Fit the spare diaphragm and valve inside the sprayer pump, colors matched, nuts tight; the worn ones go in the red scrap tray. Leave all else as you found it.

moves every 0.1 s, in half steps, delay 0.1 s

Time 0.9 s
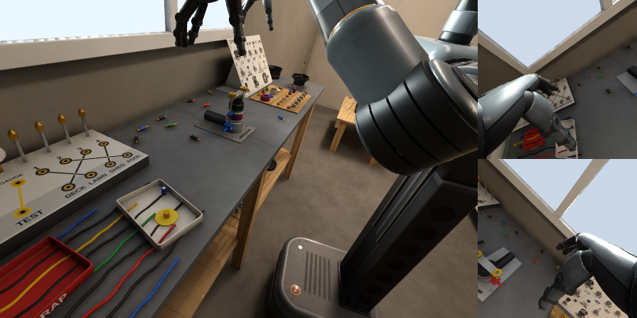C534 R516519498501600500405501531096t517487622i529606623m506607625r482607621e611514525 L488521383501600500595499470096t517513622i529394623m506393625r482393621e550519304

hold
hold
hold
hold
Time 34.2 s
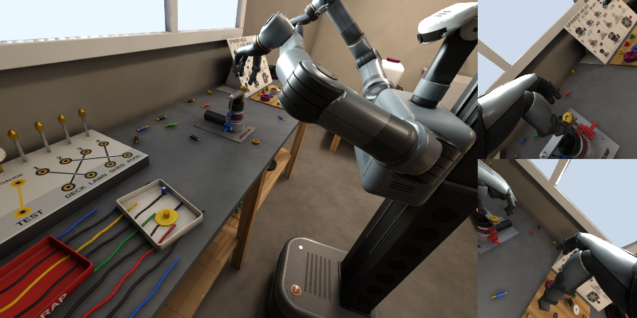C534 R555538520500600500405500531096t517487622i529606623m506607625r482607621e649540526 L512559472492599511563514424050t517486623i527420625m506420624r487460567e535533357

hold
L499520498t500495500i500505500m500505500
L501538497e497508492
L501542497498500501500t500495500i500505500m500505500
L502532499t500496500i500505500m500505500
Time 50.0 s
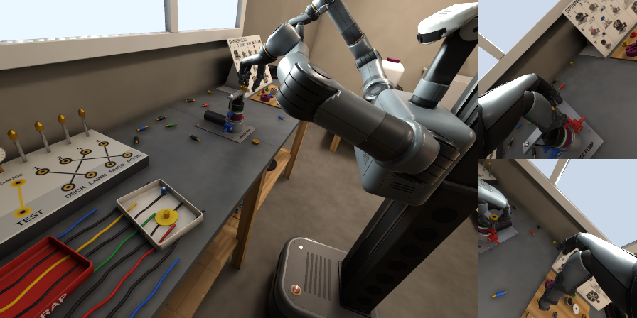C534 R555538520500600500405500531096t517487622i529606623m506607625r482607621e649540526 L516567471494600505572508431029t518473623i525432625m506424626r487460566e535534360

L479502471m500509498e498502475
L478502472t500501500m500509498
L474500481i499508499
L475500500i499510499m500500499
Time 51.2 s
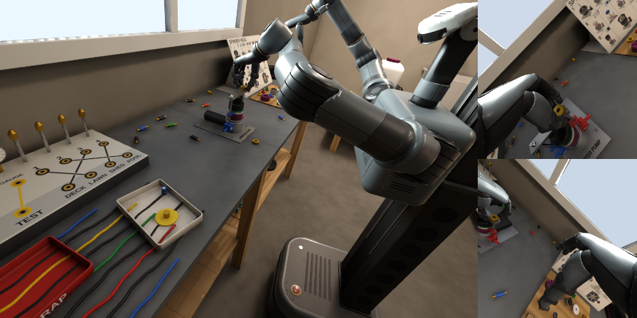C534 R555538520500600500405500531096t517487622i529606623m506607625r482607621e649540526 L512567471497600502573503431027t517475624i525432625m506432625r487460566e535534362

R499500498
hold
hold
L499500503
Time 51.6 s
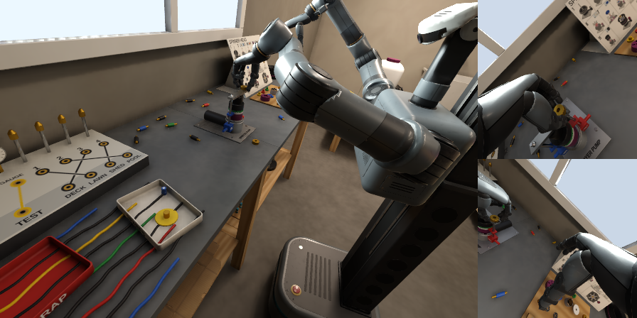C534 R555538520500600500405500531096t517487622i529606623m506607625r482607621e649540526 L512567471497600502573503431027t517475624i525432625m506432625r487460566e535534362

L497500503
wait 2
Lt500499500
hold
Li500503500m500503500
Li500505500m500506500
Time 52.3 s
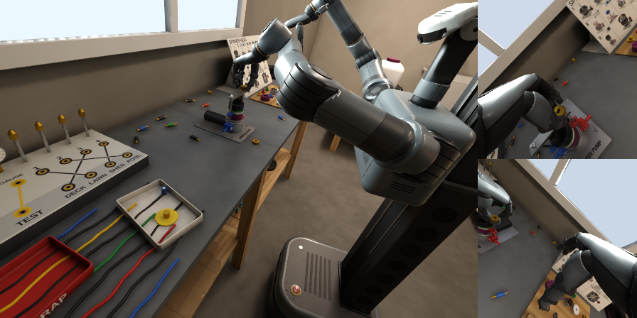C534 R555538520500600500405500531096t517487622i529606623m506607625r482607621e649540526 L512567471497600502573503431027t517475624i525433625m506432625r487460566e535534362

hold
Li500505500m500506500
Li500505500m500506500
Li500505500m500506500
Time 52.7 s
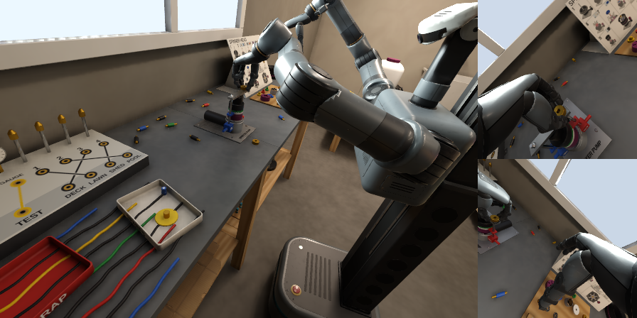C534 R555538520500600500405500531096t517487622i529606623m506607625r482607621e649540526 L512567471497600502573503431021t517476624i525438625m506439625r487460566e535534362

Lt500496499i500501499m500502499
L500500500t501490498i500502499m500503498r500499499
Lt501485497i500504498m500505497r500500497
Lt501484496i500506498m500506497
Li499507498m500507497r500500497
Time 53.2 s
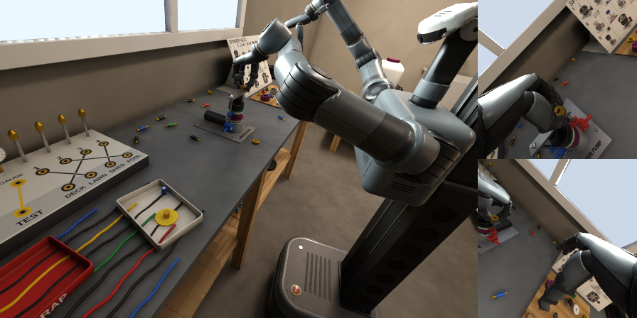C534 R555537520500600500405500531096t517487622i529606623m506607625r482607621e649540526 L512567471497600502573503431018t517474624i525439624m506440625r487460564e535534363

Lr500500497
Lr500500497
Lr500500497
hold
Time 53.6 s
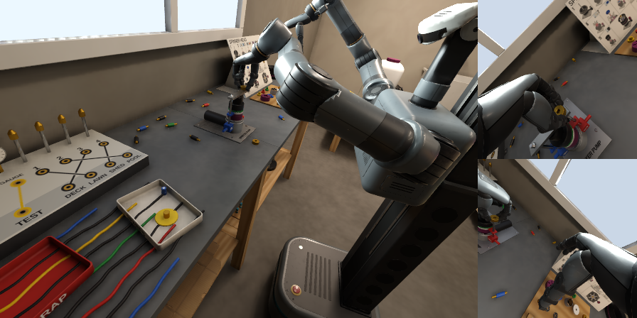C534 R555537520500600500405500531096t517487622i529606623m506607625r482607621e649540526 L512567471497600502573503431018t517474624i525440624m506440625r487460561e535534363

Lr500499497
L500498500
L500496500
L500494500r500499499
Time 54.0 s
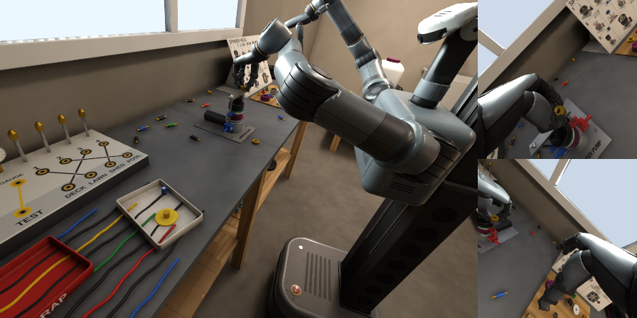C534 R555538520500600500405500531096t517487622i529606623m506607625r482607621e649540526 L512567471498600502573503431018t517474624i525440624m506440625r487459557e535534363

L500492500
hold
hold
L500496500500486500500
L500504500500470500500
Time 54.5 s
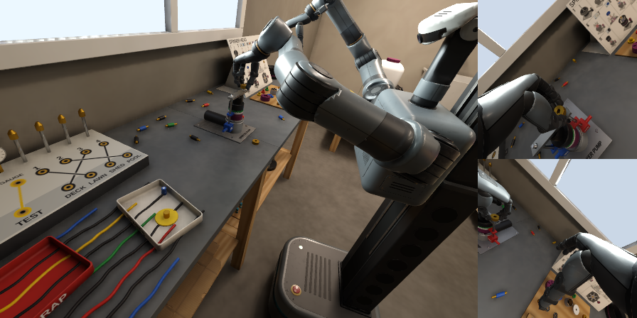C534 R555537520500600500405500531096t517487622i529606623m506607625r482607621e649540526 L511566471497600502575504434018t517474624i525440625m506440625r487458557e536533363

L501504502500464500500
L500502500500462500500
L500500500500462500500e512482528
L500500500498464501500
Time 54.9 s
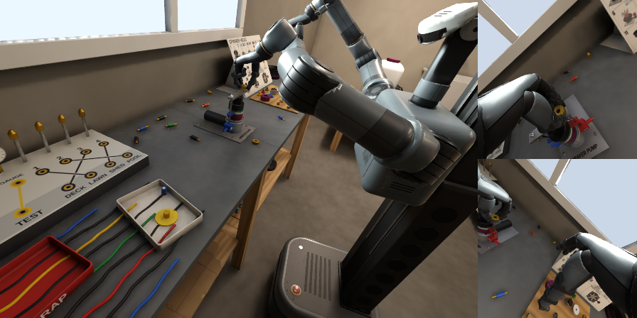C534 R555538520500600500405500531096t517487622i529606623m506607625r482607621e649540526 L511566471497600502591503458018t516474624i525440625m506440625r487458557e538531368

L500500500498464501500
L500500500500464500500
L500498500500472500500
L500496500500480500500
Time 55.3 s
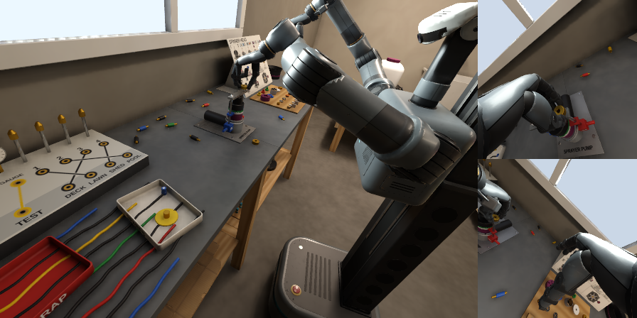C534 R555538520500600500405500531096t517487622i529606623m506607625r482607621e649540526 L511566471497600501598503482018t516474624i525440625m506440625r487458557e540529375

hold
L502500499500496500500
hold
hold
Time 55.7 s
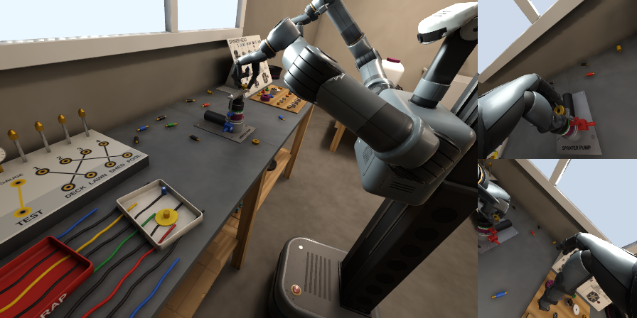C534 R555538520500600500405500531096t517487622i529606623m506607625r482607621e649540526 L512566471497600501599503487018t516474624i525440625m506440625r487458557e540529376

L501484497500504500500
L507470496500506500500
L521476487500508500500
L535494478498512501500e497488467
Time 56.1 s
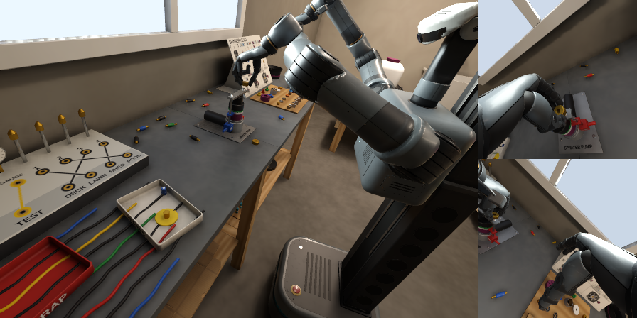C534 R555538520500600500405500531096t517487622i529606623m506607625r482607621e649540526 L514562470497600501599503483018t516474624i525440625m506440625r487458557e540527374

L546522469500518500500
L555548464500526500500
L555564464500532500500
L550572466500534500500
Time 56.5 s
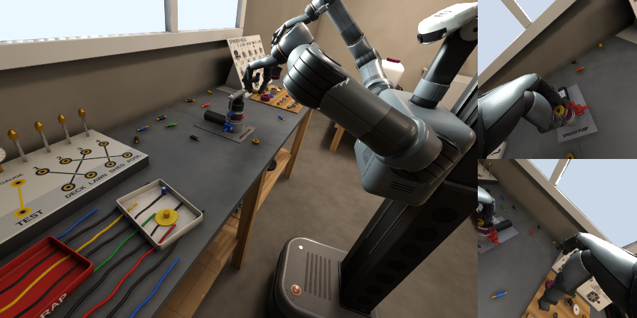C534 R555537520500600500405500531096t517487622i529606623m506607625r482607621e649540526 L525571463496600501594504466018t516474624i525440625m506440625r487458557e537530362

L545578470499534498500e484532448
L540582476499536498500e486534454
L531586481499534498500e487542462
L526588483499530498500e487548469
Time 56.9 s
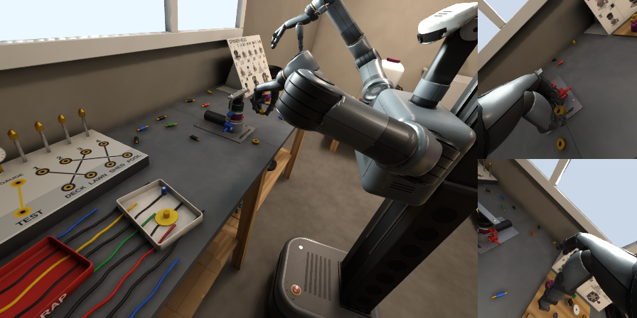C534 R555537520500600500405500531096t517487622i529606623m506607625r482607621e649540526 L533589458497600502582504442018t516474624i525440625m506440625r487458557e534538352

L517576488499524498500e491542480
L511558494502516499500e494528483
L506544498502510499500t503486497r500499499
L502532499
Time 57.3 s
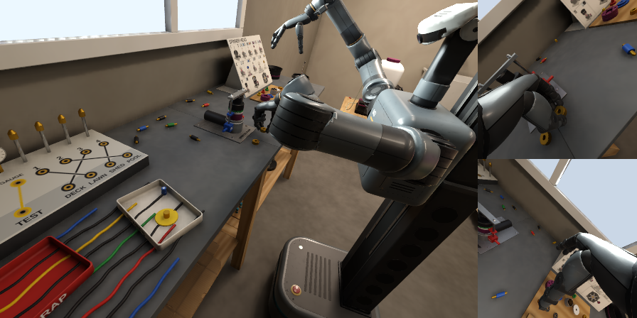C534 R555538520500600500405500531096t517487622i529606623m506607625r482607621e648541526 L536603456497600503573504432018t517474624i525440625m506440625r487458557e532545349

L500522500500502500500
L500514500
L500506500
hold
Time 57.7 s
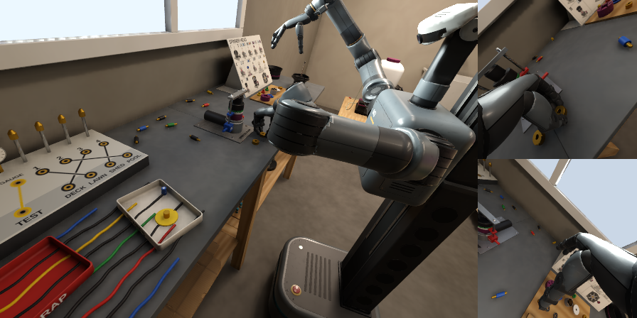C534 R555538520500600500405500531096t517487622i529606623m506607625r482607621e648541526 L536606456497600503572504431018t518474624i525439625m506440625r486457556e532547349

L499500498
hold
Lt500486496
hold
Lt500489498i500505499m500505498
L500498500t501496499i500502499m500502499
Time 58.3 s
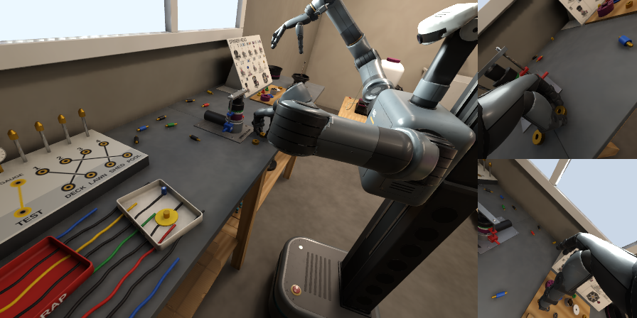C534 R555538520500600500405500531096t517487622i529606623m506607625r482607621e648541526 L536606456497600503572504431018t517474624i525439625m506440625r486457556e532547349

Lt501501500i500499500m500499500
L500498500t501501500m500499500
Lt500502500i500498500m500498500
Lt500502500i500498500m500498500
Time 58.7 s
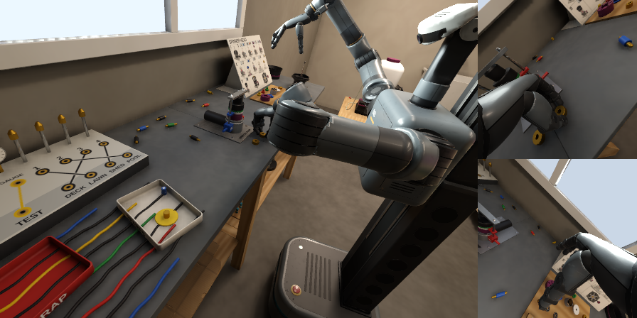C534 R555538520500600500405500531096t517487622i529606623m506607625r482607621e648541526 L536606456497600503572504431021t518476624i525438625m506439625r486457556e532547349

L500496500t500505500i501493500m500493500r500501502
L500482500t500509500i501488500m500486500r500501505
L500464500500498500500t500510500i501486500m500485500r500501506
L498440501500496500500t499506500r500501505
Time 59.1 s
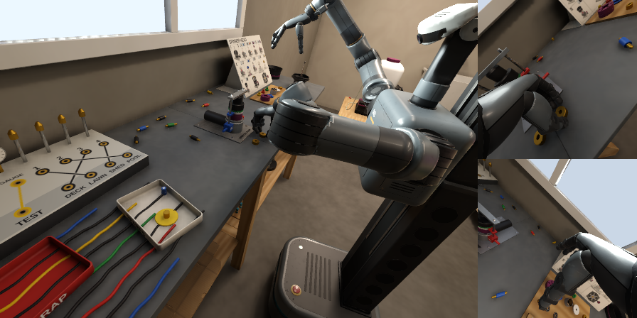C534 R555538520500600500405500531096t517487622i529606623m506607625r482607621e648541526 L535603456497600503573504431037t518482624i526429625m506429625r487458559e532545349

L492420503500492500500t499501500r500501505
L484408501500488500500r500501504e514446504
L474404505500484500500r500501503e515446507
L462404507500482500500
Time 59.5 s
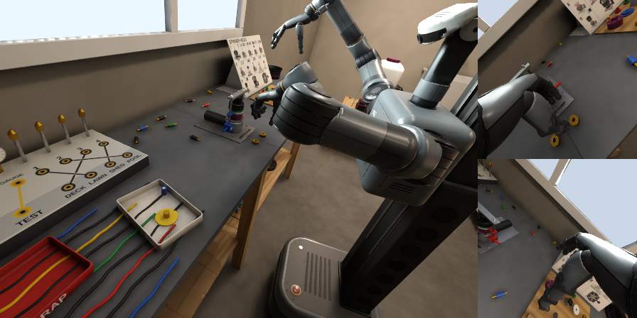C534 R555538520500600500405500531096t517487622i529606623m506607625r482607621e648541526 L533586456497600503577504437048t517485624i526421625m506421625r487460565e535535349

L452410508498482501500r500500501
L440418510499482503500
L432428513501482502500
L429444514501486502500
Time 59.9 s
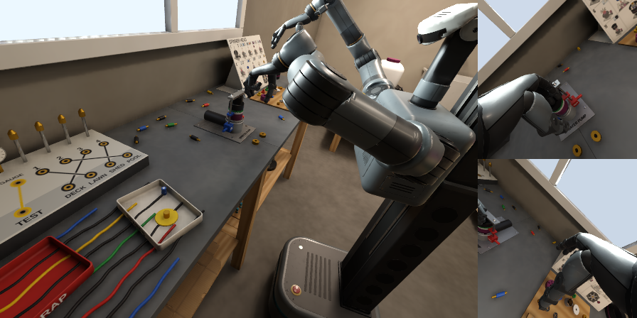C534 R555538520500600500405500531096t517487622i529606623m506607625r482607621e648541526 L522567458497600502585504448047t517485624i526421625m506421625r487460566e537529354

L431460513501488502500
L442482509500492500500e503494520
L458498506500496500500
L478510503501498502500
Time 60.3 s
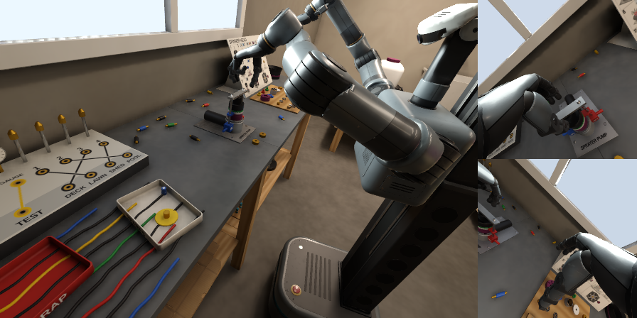C534 R555538520500600500405500531096t517487622i529606623m506607625r482607621e649541526 L508560461497600502589504455047t517485624i526421625m506421625r487460567e537528358

L494518500
L500512500
L500504500
hold
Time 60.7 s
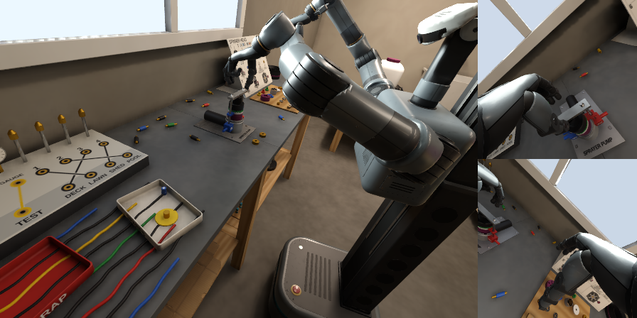C534 R555538520500600500405500531096t517487622i529606623m506607625r482607621e649541526 L506562461496600502589505455047t517485624i526421625m506421625r487460567e537529358

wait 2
L501520497500498500500t500495500i500505500m500506500
L501538497
L499540498t500495500i500505500m500506500
L500532500t500495500i499506500m500506500
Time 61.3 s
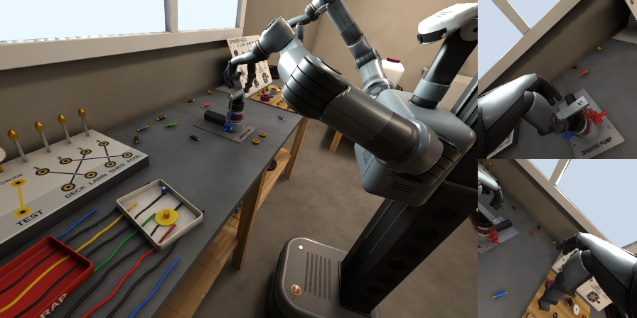C534 R555538520500600500405500531096t517487622i529606623m506607625r482607621e649541526 L506567461496600502590504456039t517481624i526426625m506426625r487460567e536532357

L500520500t500495500i499506500m500506500
Lt500495500i499506500m500506500
Lt500495500i499506500m500506500
Lt500500499i499506500m500506500
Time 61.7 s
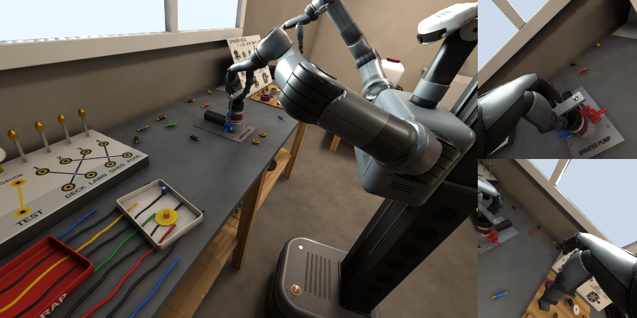C534 R555538520500600500405500531096t517487622i529606623m506607625r482607621e649541526 L506571461496600502590504456027t517476624i525432625m506433625r487460567e535533357

Lt500501500i499506500m500506500
Li499506500m500501499
Li499506500
Lt500496499i500502499m500504498
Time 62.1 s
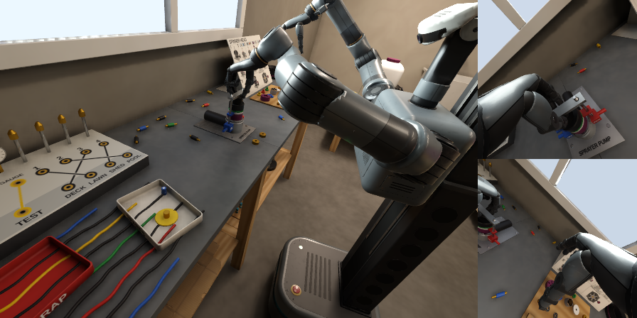C534 R555538520500600500405500531096t517487622i529606623m506607625r482607621e649541526 L506571461496600502590505456023t517477624i525439625m506437625r487460567e535533357

Lt501491498i500504498m500506498r500500499
Lt501487497i500506497m500508498r500500497
Lt501491498i500504498m500506498
Lt500494499i500503499r500500497
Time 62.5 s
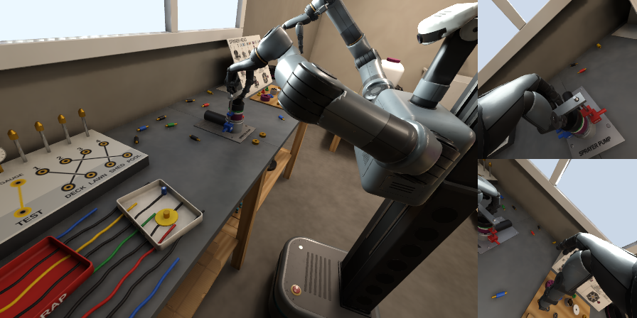C534 R555538520500600500405500531096t517487622i529606623m506607625r482607621e649541526 L506571461496600502590505456019t517474623i525440624m506438625r487460565e535533357

Lt500493499i500504499r500500497
Li500505499m500506498r500500497
Lt501491499
L502500499t501490498i500506498m500507497r500499498
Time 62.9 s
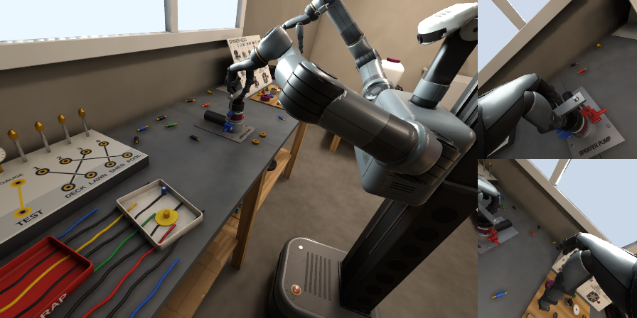C534 R555538520500600500405500531096t517487622i529606623m506607625r482607621e649541526 L506570461496600502590505456019t517474623i525439625m506438625r487460561e535533357

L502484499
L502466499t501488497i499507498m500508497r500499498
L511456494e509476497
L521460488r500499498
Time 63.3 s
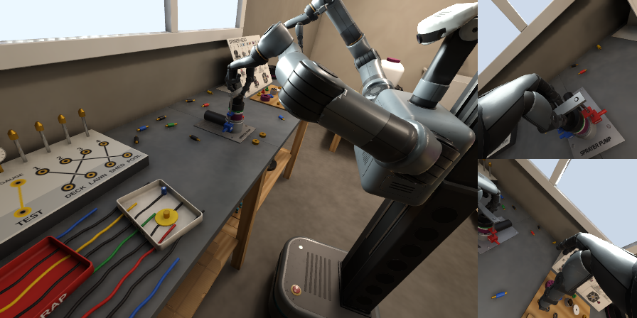C534 R555538520500600500405500531096t517487622i529606623m506607625r482607621e648541526 L507566461496600502590504456018t517473623i525440625m506439624r487459559e536530357

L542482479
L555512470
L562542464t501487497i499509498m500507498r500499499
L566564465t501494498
